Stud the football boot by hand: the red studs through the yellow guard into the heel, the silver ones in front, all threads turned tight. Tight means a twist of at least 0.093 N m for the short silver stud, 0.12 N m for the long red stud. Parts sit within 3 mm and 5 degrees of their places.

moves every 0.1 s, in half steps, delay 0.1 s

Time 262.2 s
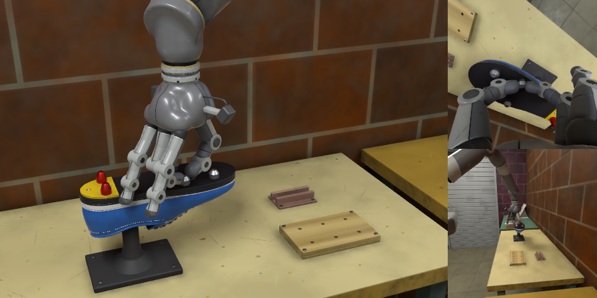C524 R483613470500600500434500424009t500482658i530601674m500514661r470601673e562486455

R499500503500458500500t500499500i500505497m500501500r500504498
R500500500500426500500t500497500m500503500
R502500499500402500500
R503500501500396500500t500498500i500505497r500505497
R501500502500396500500i500512492r500512492
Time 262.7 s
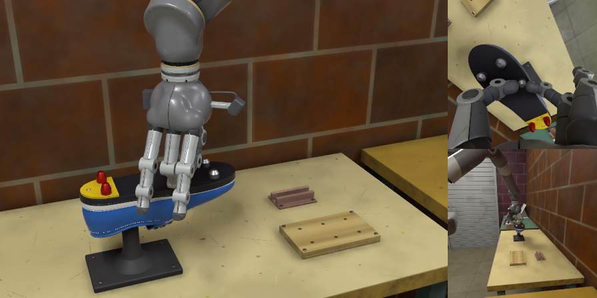C524 R483613470500600500472500404012t500481658i530605672m500516661r470605672e563488459

R500500500500398500500t500501499i500514490m500500499r500513491
R502500499500396500500i500512491r500511491e511518530
R502500499500394500500i500509493r500508493e522534554
R501502502500404500500i500506495r500507494e526550569
R499500503500444500500e518536545
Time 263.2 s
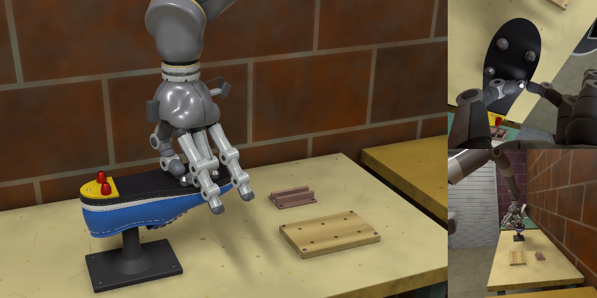C524 R483613470500600500573500432014t500480658i530621660m500517660r470619661e568493469

R500500500
Ri500501499
R500500500500500500500
R501500502
Ri500502498
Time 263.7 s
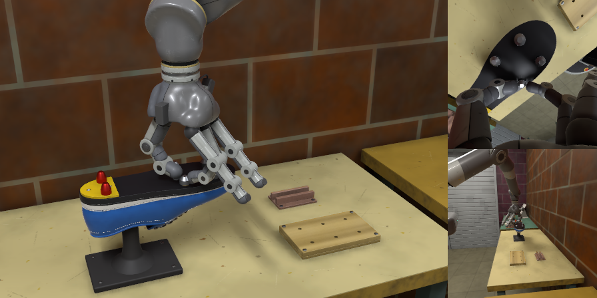C524 R483613470500600500588500453014t500480658i530623658m500517660r470625657e570498474

R501500497500504500500t500505500i500502498m500495500
R500500500500514500500
R500500500500532500500m500495500
R501502497500566500500t500501499i500502498m500497499e481468458
R501502497500594500500t500503497i500499500m500493496r500497503e471450430
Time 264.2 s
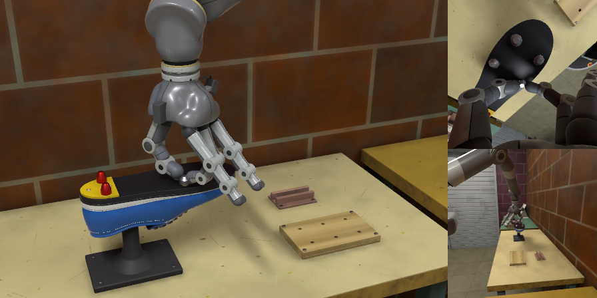C524 R483613470500600500584500446010t500482658i530623659m500515661r470625657e570497474

R499500498502604499500t500506496i500495504m500490494r500493506
R500498500500604500500t500507496i500493506m500489494r500493506
R501498502500604500500t500509496i500493505m500489494r500492506
R501498502500604500500i500495504r500492506
R500498500500604500500i500496503r500492506
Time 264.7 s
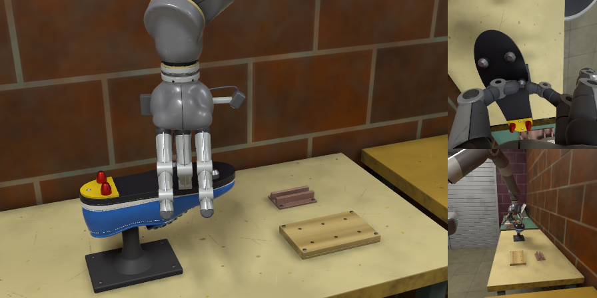C524 R483613470500600500500500400009t500482658i530613666m500514660r470617663e564489461

R500500500500600500500t500508495i500494504m500488493r500492505
R500500500500566500500i500497502r500492505
R502500499500524500500
R502500499500504500500i500499501r500493504
hold
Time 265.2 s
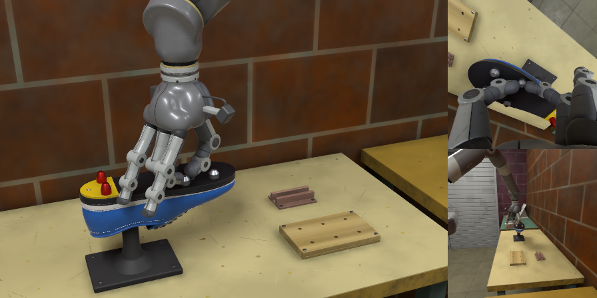C524 R483613470500600500435500424009t500482659i530607671m500514661r470606671e562487456

R502500499500498500500t500507496m500489494
R502500499500488500500t500503498i500499500m500495498r500501499
R502500499500476500500t500499500i500502499m500501500r500504498
R502500499500446500500t500498500m500502500
R502500499500414500500t500497500m500503500
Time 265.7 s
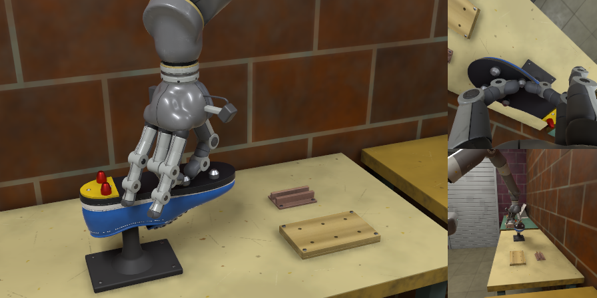C524 R483613470500600500442500419009t500482659i530603673m500514661r470602673e562487456

R501500502500400500500
R501498502500398500500t500499500i500504497m500502500r500502498
R500498500500398500500i500506496r500510493
R500500500500396500500t500501499i500513490r500514490
R501502502500396500500i500512491r500515489e515522539
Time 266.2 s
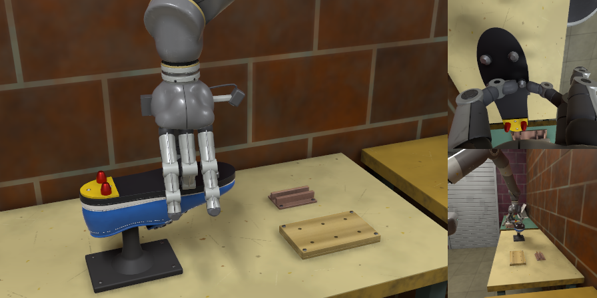C524 R483613470500600500529500404015t500479659i530606671m500518661r470607670e565490463

R500502500500394500500r500510492e527542565
R501500502500418500500r500507495e527544560
R499498503500462500500i500506496
Ri500511491r500502498
R499500498
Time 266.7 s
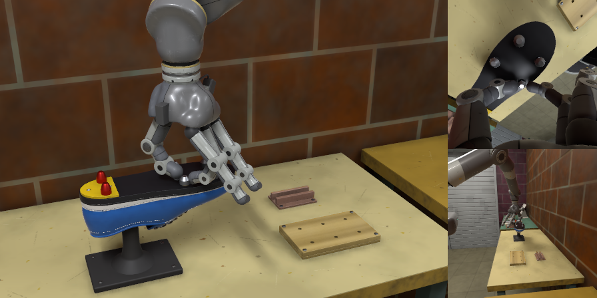C524 R483613470500600500588500452015t500480658i530614666m500518661r470623658e570498474

Rr500501499
hold
R500500500500502500500t500504500m500495499
R500500500500512500500t500505500m500494499
R502500499500530500500
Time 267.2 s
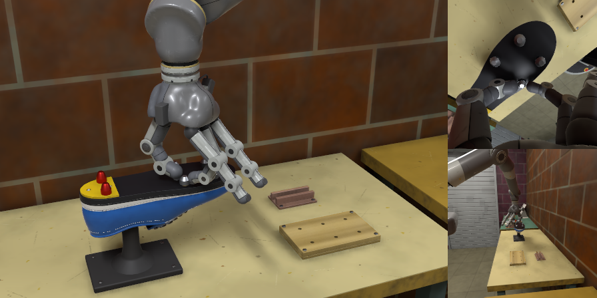C524 R483613470500600500588500452013t500481658i530624657m500517661r470625657e570498474

R501500497500562500500t500500499m500499499e486470464
R501502497500592500500t500502498i500499501m500495497r500497503e473452433
R499500498500604500500t500505496i500495504m500491495r500493506
R500498500500604500500t500507496i500491508m500489494r500493506
R498498501501604502500r500492506
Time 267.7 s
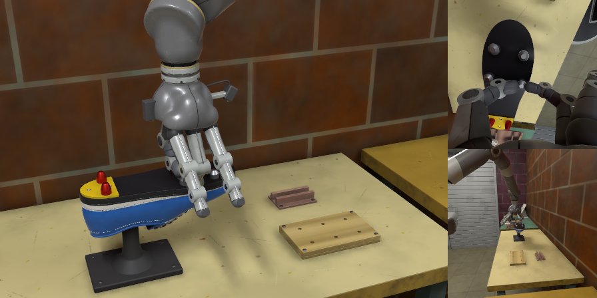C524 R483614470500600500540500408010t500481658i530623659m500514660r470622659e566491464

R500498500500604500500t500508495i500492506r500492506
R500498500500602500500i500492506r500492506
R501498502500600500500i500492505r500492505
R501498502500570500500i500492505r500492505
R500498500500528500500r500492505
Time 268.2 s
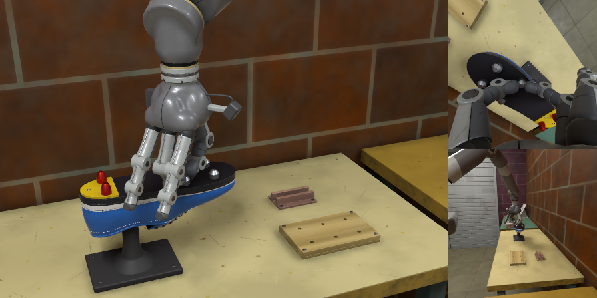C524 R483614470500600500445500416010t500482658i530610669m500514660r470610668e562487457

Ri500494504r500492505
Ri500494503r500492504
hold
hold
Ri500497501r500496502
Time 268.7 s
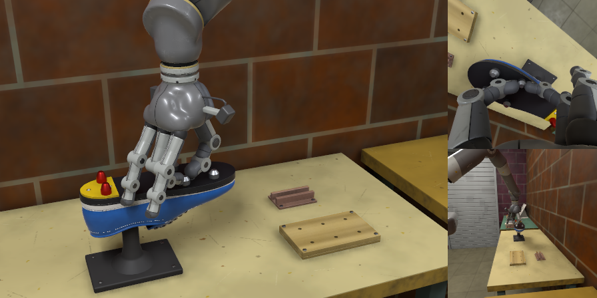C524 R483614470500600500435500424010t500482658i530600674m500514660r470598675e562487456

R501496502i500496502
hold
Ri500497501r500499500
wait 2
R503496501500488500500t500505497m500492496
R503496501500470500500t500501499m500498499
